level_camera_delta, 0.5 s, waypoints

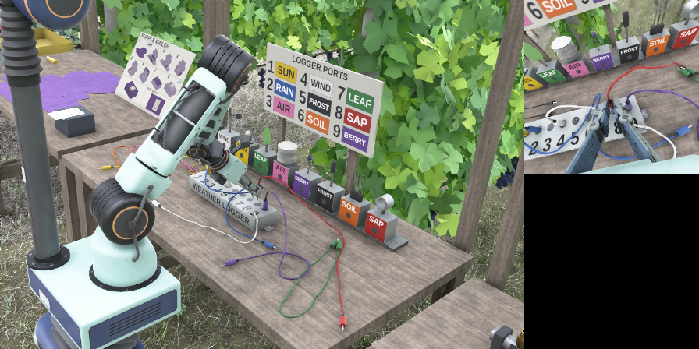R 17 821 1514, 53 71 46, 65 1 -76, 11. Base. Camera 922, 2 45 89, 100 -5 0

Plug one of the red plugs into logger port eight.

R500520498500500500489 B500500500
